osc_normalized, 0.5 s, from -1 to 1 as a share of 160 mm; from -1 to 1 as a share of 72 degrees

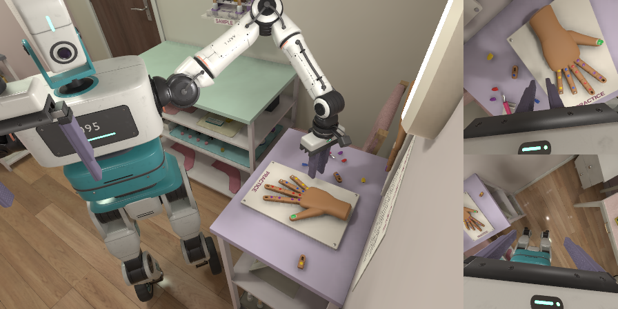R 372 -26 422, 0 0 -100, 0 -100 0, 128. L 241 591 55, 0 0 -100, 20 -98 0, 27. Base. Camera 751 183 739, -70 18 -69, 32 94 -9

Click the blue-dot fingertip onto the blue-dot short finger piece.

[0.000, 0.000, 0.000, 0.000, 0.000, 0.000, -1.00, 0.060, 0.441, -0.090, 0.004, 0.004, -0.223, 0.58, 0.000, 0.000, 0.000]
